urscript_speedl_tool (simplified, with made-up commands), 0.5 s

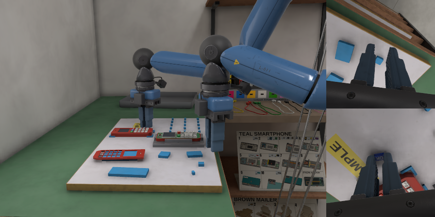R -66 288 1019, 0 100 0, 86 0 -51, 12. L 118 254 701, 0 100 0, 25 0 -97, 20. Base. Camera 322, -1 22 97, 100 3 0

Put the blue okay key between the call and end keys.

right: speedl(in_tool([-0.016, 0.033, -0.047, 0.00, 0.00, 0.22]), a=5)
right: rq_move(230)
left: speedl(in_tool([0.000, 0.000, 0.000, 0.00, 0.00, 0.00]), a=5)
left: rq_move(200)
set_base([0.000, 0.000, 0.000])
